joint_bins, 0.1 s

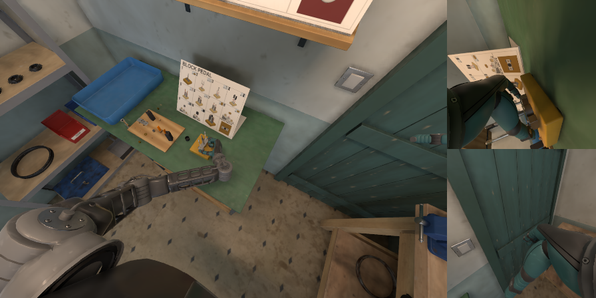R joints 113 61 -84 121 -115 98 -56, 539 -258 542, 49 29 -82, 50 -87 0, 96, tips 15 -12 123, 21 106 124, 4 106 125, -13 107 122. L joints 14 24 -49 89 -46 -93 22, 492 311 52, -2 94 -35, -100 -2 1, 51, tips 15 -2 125, 15 -90 126, 7 -45 63, -10 -43 55. Torso joints 452. Base. Head 31 64. Camera 213 31 776, 38 22 -90, 51 -86 0

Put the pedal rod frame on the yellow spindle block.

128 128 128 128 128 128 128 255 128 128 128 128 128 128 128 128 128 128 128 128 128 128 128 128 128 128 128 101 128 136 128 128 120 128 128 128 128 128 128 128 128 128 128 128 128 128
